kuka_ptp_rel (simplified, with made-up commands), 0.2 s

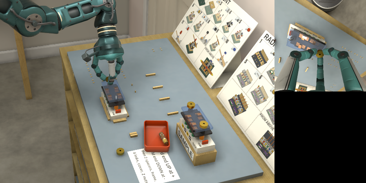R joints 3 38 51 -37 -105 -69, 546 -90 939, 0 0 -100, 48 88 0, 18, tips 0 -18 152, 14 8 151, -14 8 151. Torso joints 824. Base. Camera -174 -954 1737, 56 57 -61, 72 -69 2

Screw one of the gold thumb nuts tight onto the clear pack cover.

PTP_REL {A1 1.28, A2 5.89, A3 -11.72, A4 6.67, A5 -3.92, A6 17.21}
GRIP(3.0)
